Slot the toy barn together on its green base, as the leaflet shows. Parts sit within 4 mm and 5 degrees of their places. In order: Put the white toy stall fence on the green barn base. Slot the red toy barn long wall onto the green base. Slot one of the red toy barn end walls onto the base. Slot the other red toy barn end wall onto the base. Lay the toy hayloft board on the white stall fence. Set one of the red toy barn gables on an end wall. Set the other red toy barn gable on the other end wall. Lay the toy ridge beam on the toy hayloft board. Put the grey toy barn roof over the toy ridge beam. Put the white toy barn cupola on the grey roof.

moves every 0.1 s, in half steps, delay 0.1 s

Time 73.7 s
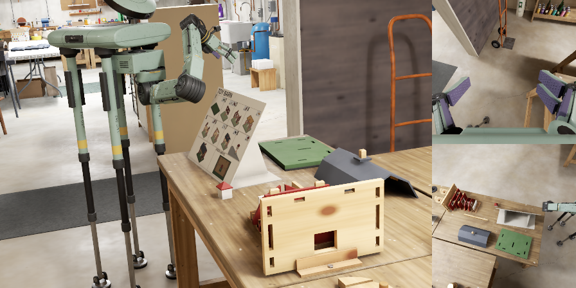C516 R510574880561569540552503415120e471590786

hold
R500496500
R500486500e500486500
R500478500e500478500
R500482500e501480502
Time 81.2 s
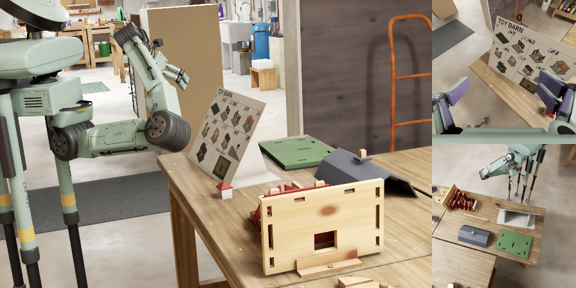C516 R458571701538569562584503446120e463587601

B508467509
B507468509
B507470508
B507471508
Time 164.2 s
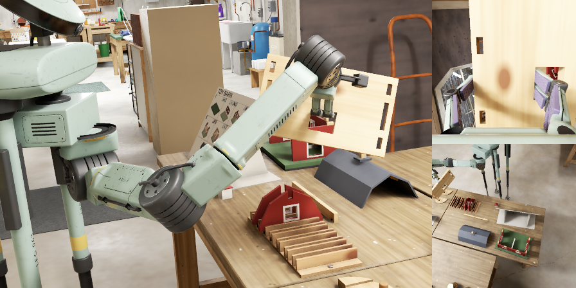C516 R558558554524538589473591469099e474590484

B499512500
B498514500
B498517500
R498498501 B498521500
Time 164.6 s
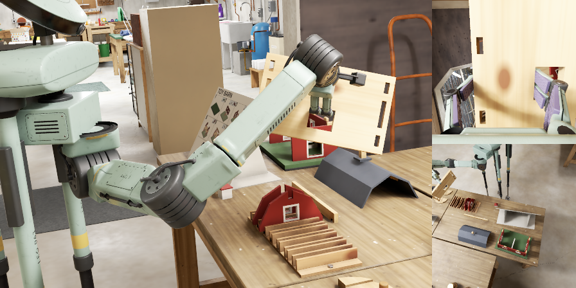C516 R559558560524538589473591469099e474589488

B498524500
B498526500
B498528500
B497530500
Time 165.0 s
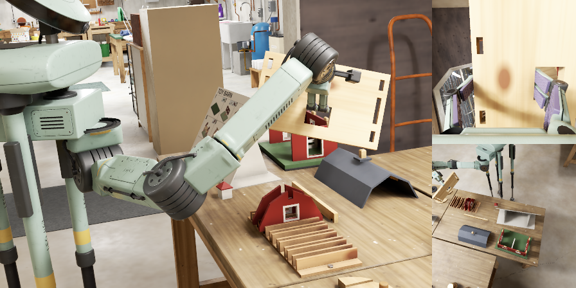C516 R559558570524538589473591469099e474590498

B497532500
B497534500
B497536500
B496539500
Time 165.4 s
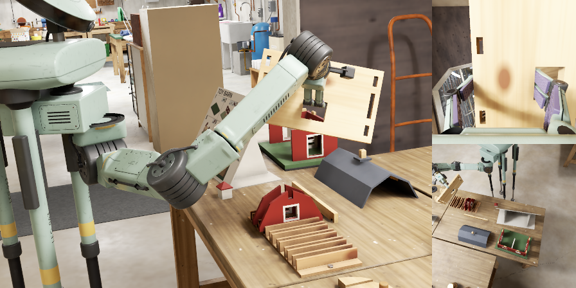C516 R559558586524538589473591469099e474590515

B496541500
B496542500
B496543500
B496544499
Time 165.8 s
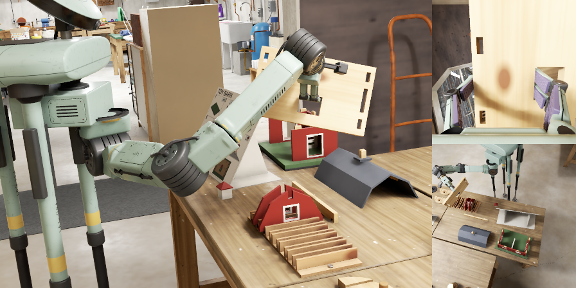C516 R559558601524538589473591469099e475590528

B496545499
B496546500
B496547500
B495547500
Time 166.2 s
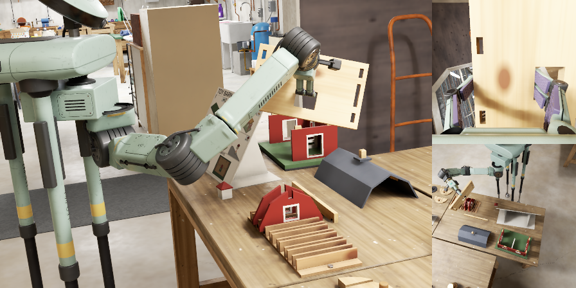C516 R560558623524538589473591469099e475590553

B495546500
B496547500
B496547500
B496546500
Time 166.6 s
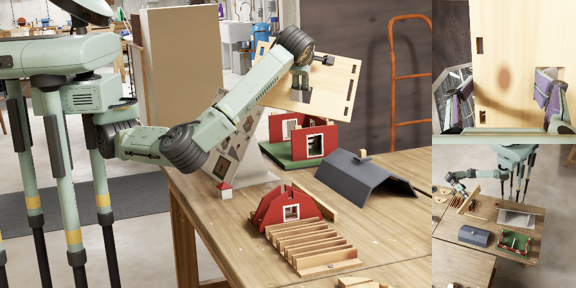C516 R560558643524538589473591469099e475590572

B496545500
B496545500
B496545500
B496543500
